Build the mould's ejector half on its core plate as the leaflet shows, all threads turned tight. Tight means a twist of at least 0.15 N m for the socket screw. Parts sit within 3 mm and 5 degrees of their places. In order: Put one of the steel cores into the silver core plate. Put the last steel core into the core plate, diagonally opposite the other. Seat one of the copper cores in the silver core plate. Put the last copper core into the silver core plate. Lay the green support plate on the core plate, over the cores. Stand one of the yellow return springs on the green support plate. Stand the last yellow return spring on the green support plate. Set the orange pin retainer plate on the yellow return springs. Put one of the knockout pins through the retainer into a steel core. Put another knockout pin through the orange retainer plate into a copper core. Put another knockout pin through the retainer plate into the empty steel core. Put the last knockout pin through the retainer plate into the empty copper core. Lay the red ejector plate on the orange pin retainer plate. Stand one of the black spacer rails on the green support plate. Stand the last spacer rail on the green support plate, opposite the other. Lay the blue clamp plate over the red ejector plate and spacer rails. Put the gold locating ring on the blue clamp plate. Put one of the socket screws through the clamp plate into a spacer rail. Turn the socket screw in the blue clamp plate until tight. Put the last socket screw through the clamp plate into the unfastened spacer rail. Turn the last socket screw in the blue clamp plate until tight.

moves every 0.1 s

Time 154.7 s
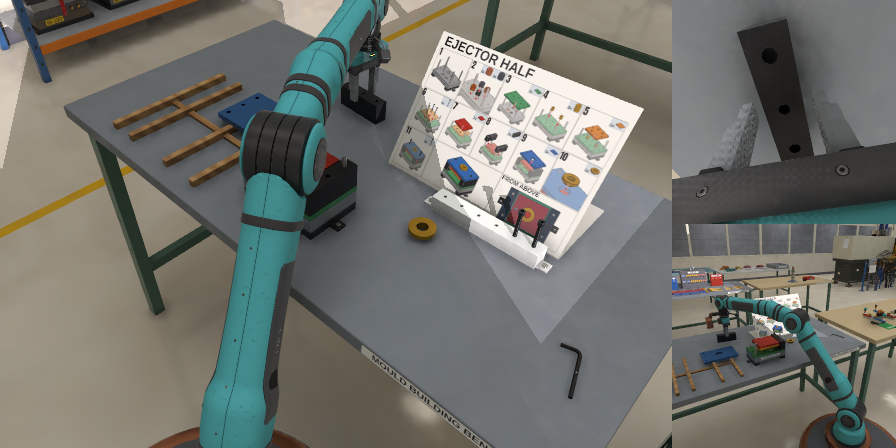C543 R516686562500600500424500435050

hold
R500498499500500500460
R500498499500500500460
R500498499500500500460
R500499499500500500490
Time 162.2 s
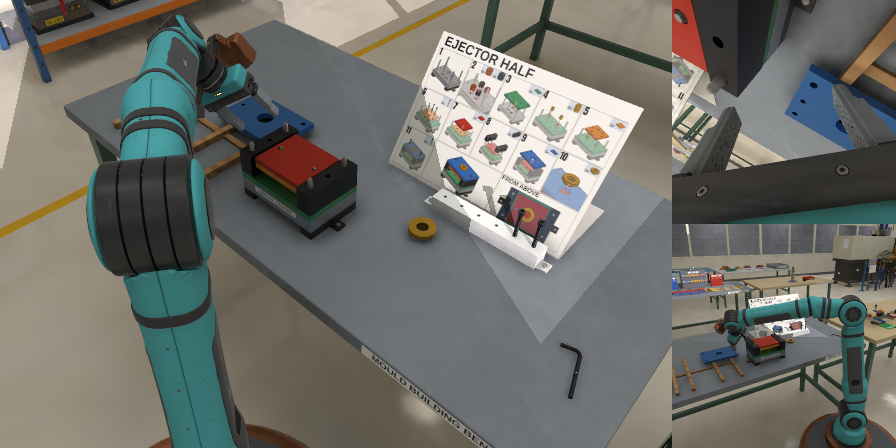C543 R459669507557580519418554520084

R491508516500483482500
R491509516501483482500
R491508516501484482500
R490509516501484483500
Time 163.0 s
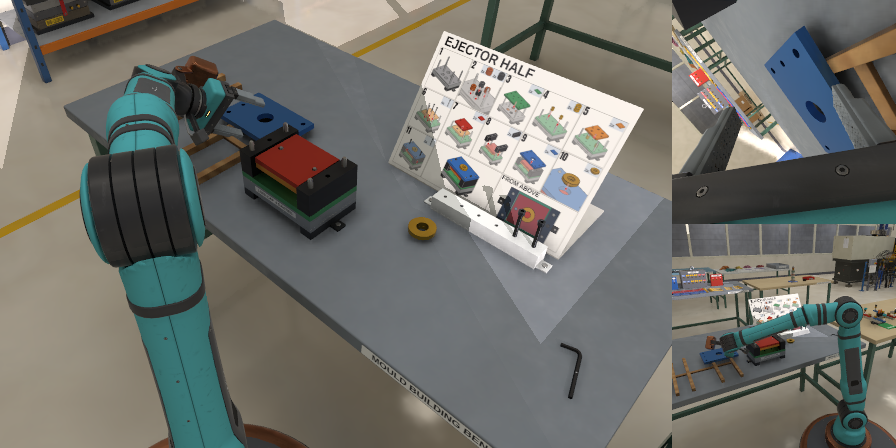C543 R453675518572554543442581495084

R489508517501483482500
R488508517501483482500
R488508517500484483500
R489508515500484484500
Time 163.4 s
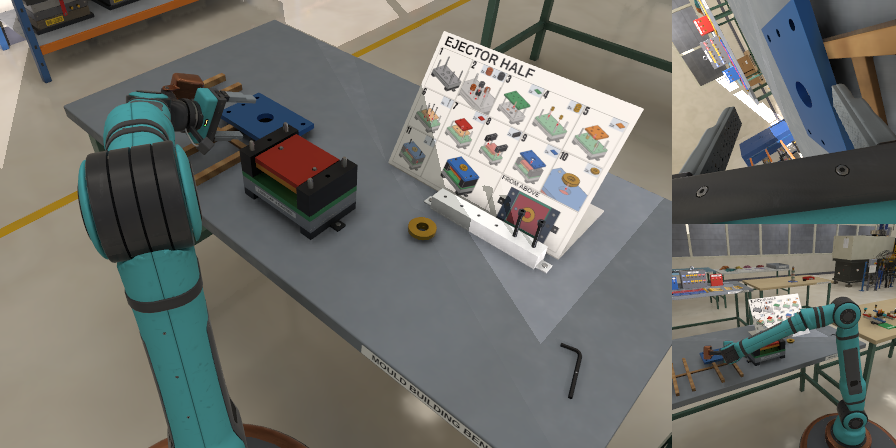C543 R449678525572538558463592485084

R490508514500486485500
R491506511501487487500
R492504509501490489500
R494502505501493493500
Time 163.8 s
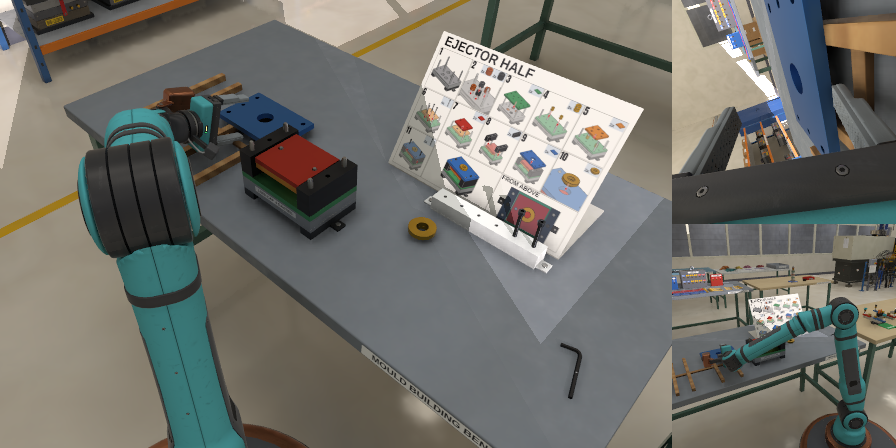C543 R447681529568527568480596482084

hold
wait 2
R500499499
hold
R502500502
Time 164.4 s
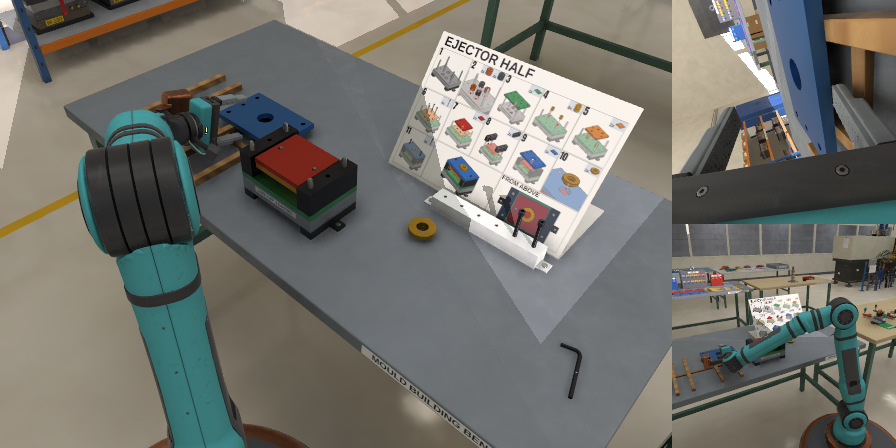C543 R446681529567526570482597482084

R506502507
R510504511
R513504512
R513503512
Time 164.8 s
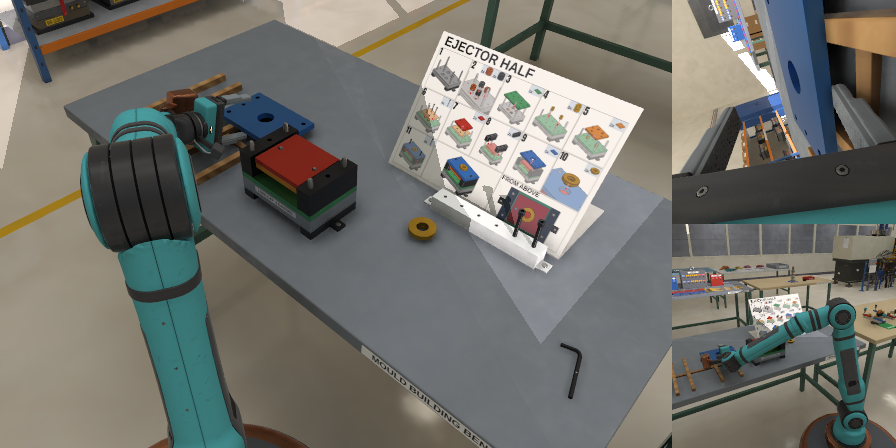C543 R448683532567526570482597481084

R513503512
R512503512
R511502510
R509502508
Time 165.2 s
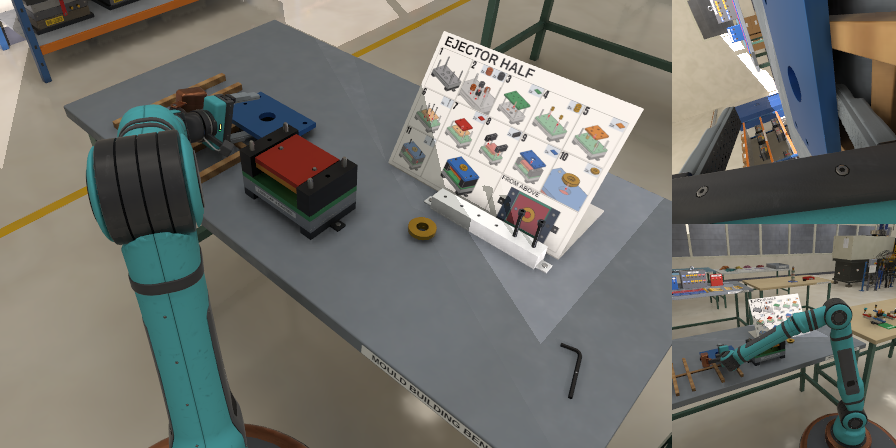C543 R453684537567526570481597482084

R506501505
hold
hold
hold
R500499499500500500460
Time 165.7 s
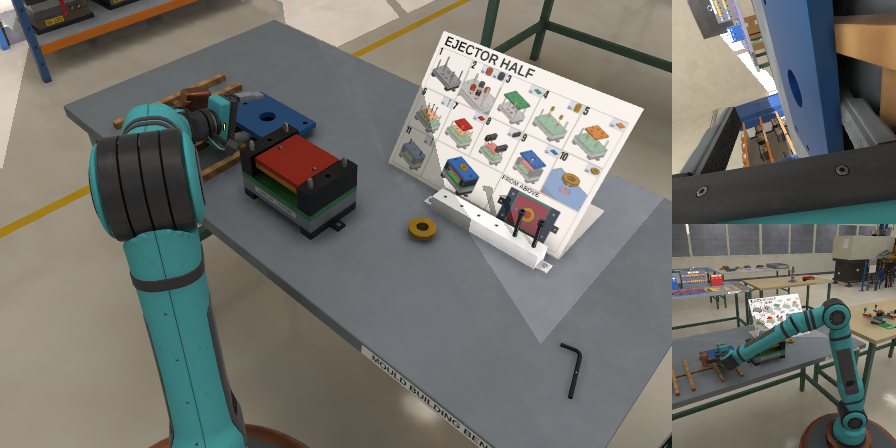C543 R454685538567526570482597482084

R500499499500500500460
R500498499500500500460
R500497498500500500460
R500497498500500500460
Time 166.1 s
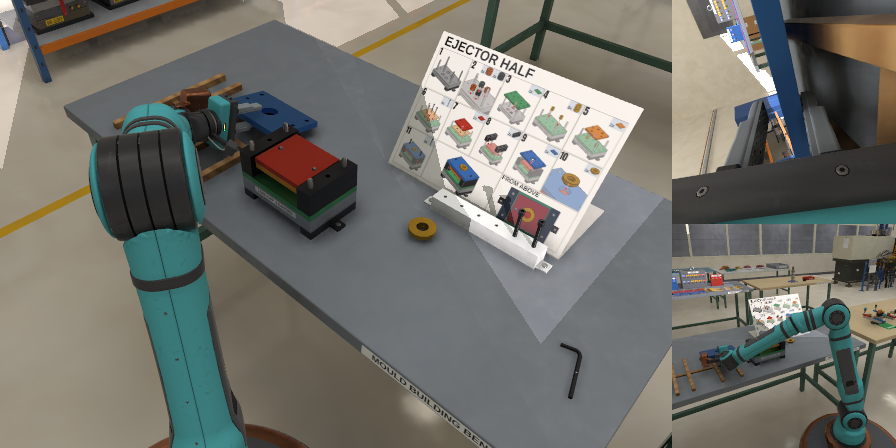C543 R454685538567526570482597481021

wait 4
R500498499
hold
hold
hold
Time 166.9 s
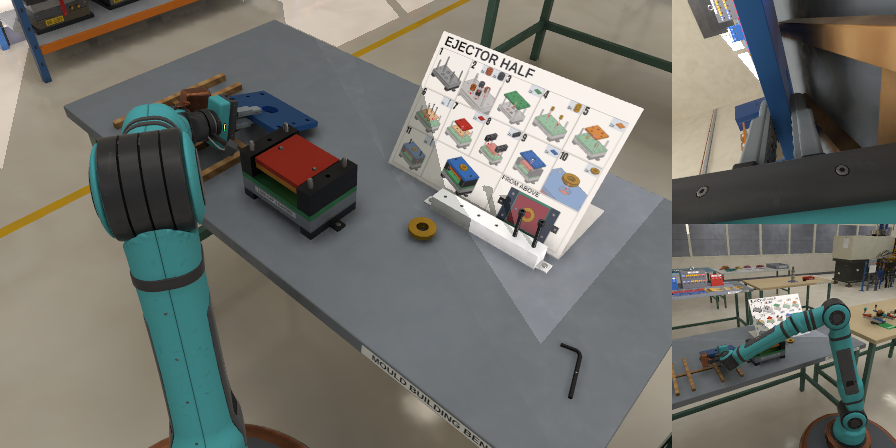C543 R454685538567526570482597481014

R500483499501500499500
R500467499502500499500
R500445499504500497500
R500430496506500495500
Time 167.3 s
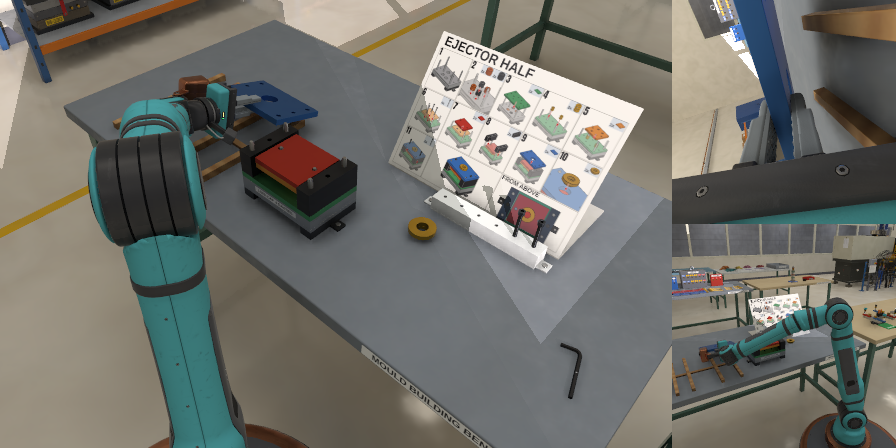C543 R454675538567525570482597482014

R503428486506500494500
R507433474507500494500
R512450457506499494500
R516465444506499494500
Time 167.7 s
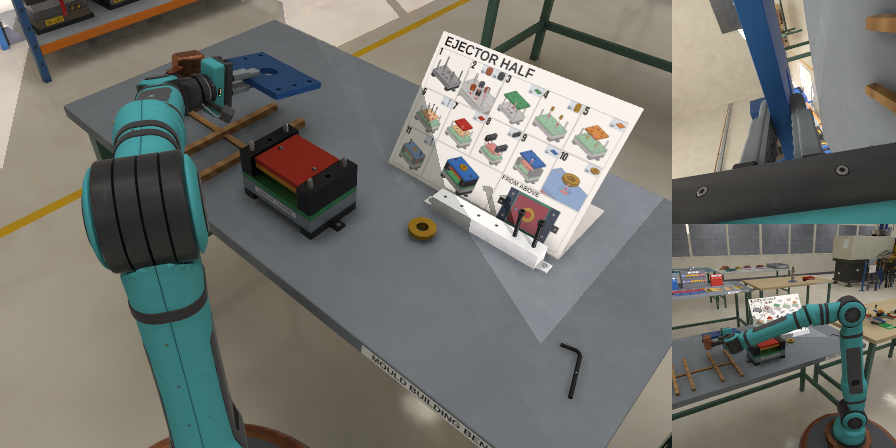C543 R457656530568518571488598487014

R518478435506500494500
R520484432506500495500
R520487431505500495500
R521488430505500495500
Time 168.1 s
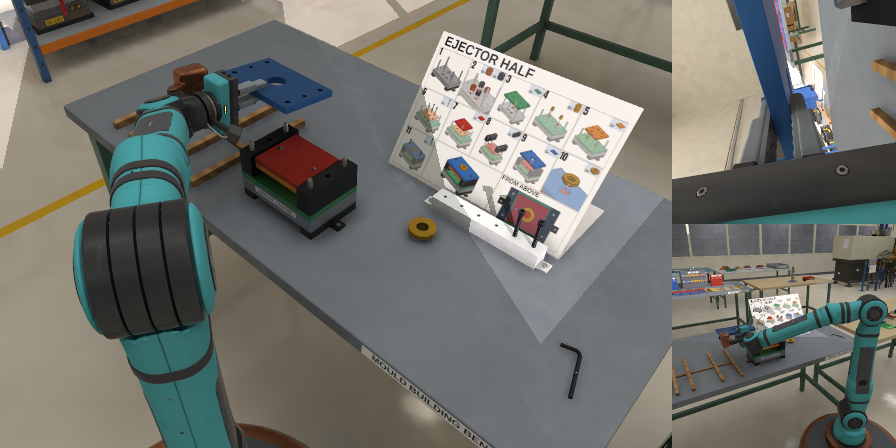C543 R463651508568511572492599492014

R520488430505500495500
R520488430506500495500
R520490431506500495500
R520494432505500495500
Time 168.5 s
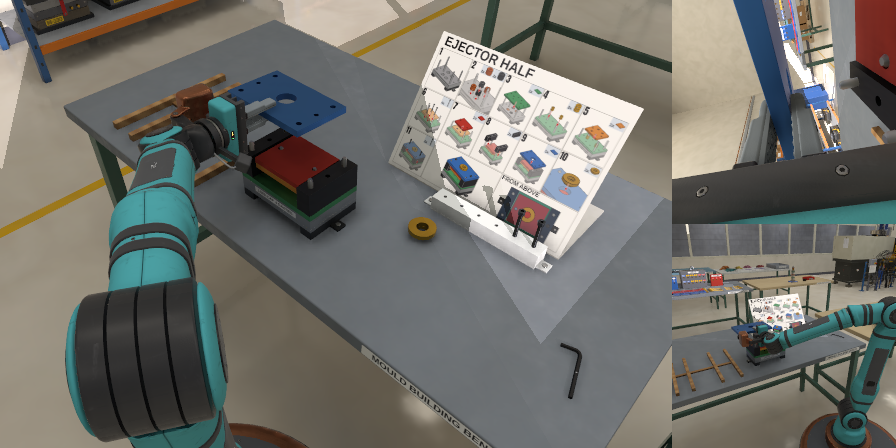C543 R470648485568504573497600497014

R518510440504500496500
R514525451504500496500
R509534469
R505532483
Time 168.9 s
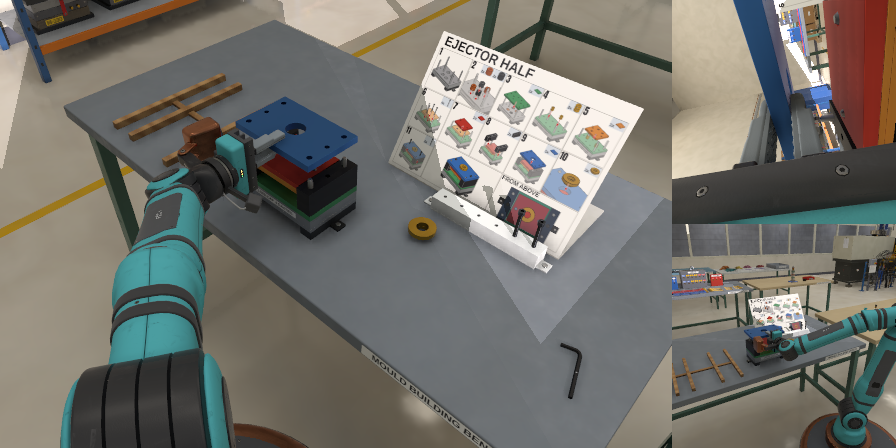C543 R474655471568500573499600500014

R501521494
R500510498
hold
hold
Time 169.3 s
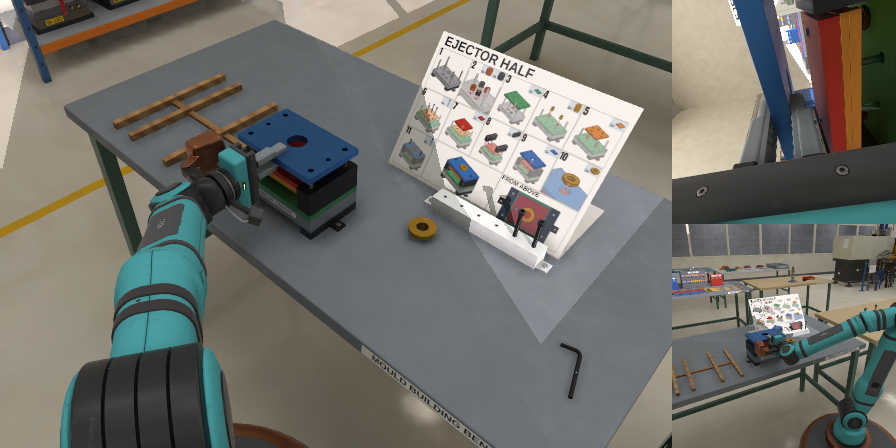C543 R475661470568500573500600500014

hold
R499498499
R499501499
R499504499
R499506499502501498500
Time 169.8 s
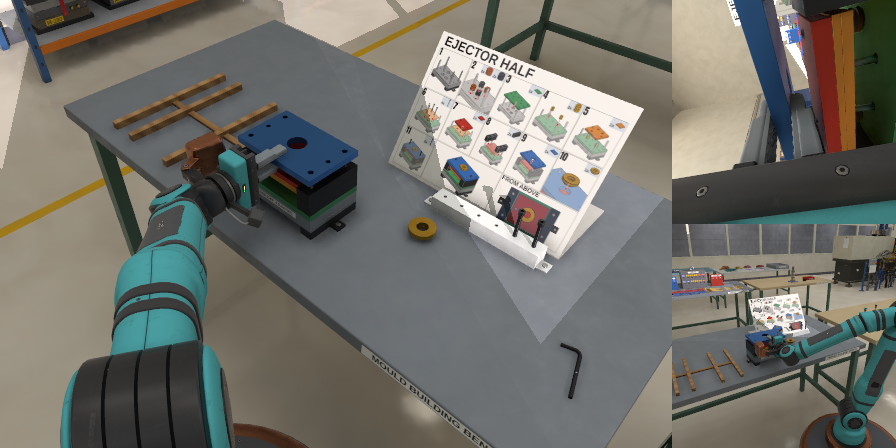C543 R475663470568500573500600500014

hold
hold
hold
hold
R500499499500500500510
